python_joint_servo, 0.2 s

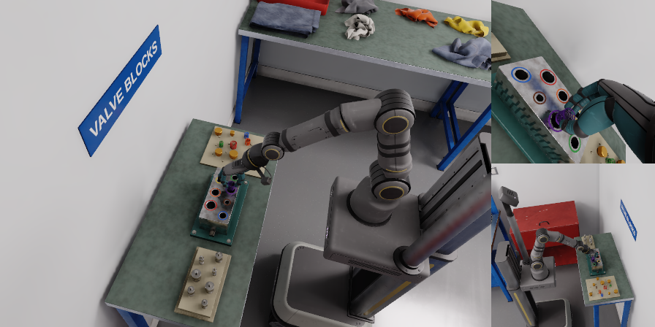R joints -7 14 1 118 7 12 -9, 509 76 120, 0 0 -100, 98 17 0, 17, tips 12 25 104, 20 54 105, 6 55 105. Torso joints 580. Base. Camera 391 687 1018, 8 -62 -78, -97 -24 9
arm.servo_j([-0.117, 0.237, 0.012, 2.055, 0.114, 0.206, -0.152])
arm.gripper.move(0.017)
arm.move_thumb(0.012, 0.025, 0.104)
arm.move_index(0.020, 0.054, 0.105)
arm.move_middle(0.006, 0.055, 0.105)
torso.move(0.580)
base.move(0.000, 0.000, 0.000)

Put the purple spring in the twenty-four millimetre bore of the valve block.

arm.servo_j([-0.111, 0.244, 0.018, 2.057, 0.119, 0.198, -0.159])
arm.gripper.move(0.002)
arm.move_thumb(0.013, 0.035, 0.101)
arm.move_index(0.019, 0.049, 0.103)
arm.move_middle(0.005, 0.052, 0.104)
base.move(0.000, 0.000, 0.001)
